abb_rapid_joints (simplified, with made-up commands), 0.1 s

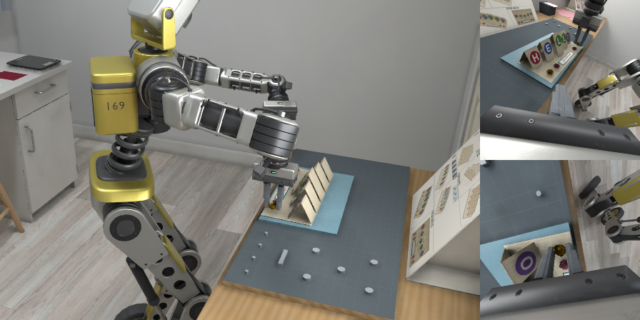R joints 94 57 -118 128 -104 70 17, 323 -213 52, 0 -1 -100, -83 56 0, 23. L joints 50 45 -58 81 -56 73 -83, 457 116 108, -16 -87 -47, -98 18 0, 0. Torso joints 390. Base. Camera -120 -1441 817, 24 86 -44, 97 -26 3
T_ROB_R: MoveAbsJ [93.6,57.2,-117.6,128.1,-104.1,70.0,16.8], v10, fine, tool0;
T_ROB_R: g_MoveTo 22.5;
T_ROB_L: MoveAbsJ [50.3,44.5,-57.8,80.5,-55.8,72.7,-83.3], v10, fine, tool0;
T_ROB_L: g_MoveTo 0.0;
Set_torso [390.0];
Set_base [0.0,0.0,0.0];

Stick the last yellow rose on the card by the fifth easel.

T_ROB_R: MoveAbsJ [92.2,57.0,-118.1,127.7,-106.1,68.9,17.4], v80, fine, tool0;
T_ROB_R: g_MoveTo 19.0;
T_ROB_L: MoveAbsJ [50.3,44.5,-57.8,80.5,-55.7,72.8,-83.3], v10, fine, tool0;
Set_base [-0.1,0.1,0.0];
